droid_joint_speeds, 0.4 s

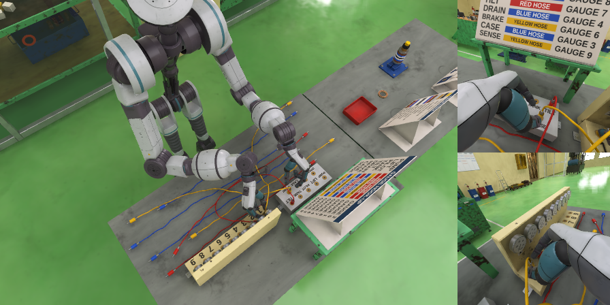R joints 33 11 -40 101 -20 -94 118, 715 -38 95, 55 26 -80, 35 -94 -6, 10, tips 22 36 153, 25 80 155, 9 55 90. L joints 19 15 -8 110 13 -70 60, 699 167 106, 28 -53 -80, -85 -53 5, 14, tips 21 -34 153, 23 -82 154, 9 -54 93. Torso joints 561. Base. Camera 1021 -468 1580, -38 30 -88, 62 78 0

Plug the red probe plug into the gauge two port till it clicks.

[-0.01, 0.04, -0.02, 0.08, 0.02, -0.06, 0.00, 0.88, 0.001, 0.002, 0.000, -0.001, -0.004, 0.001, 0.000, 0.000, 0.003, 0.00, 0.00, 0.00, -0.01, 0.00, 0.01, 0.00, 0.88, 0.000, 0.000, 0.000, 0.000, 0.000, 0.000, 0.000, 0.000, 0.000, 0.001, 0.000, 0.000, 0.000]
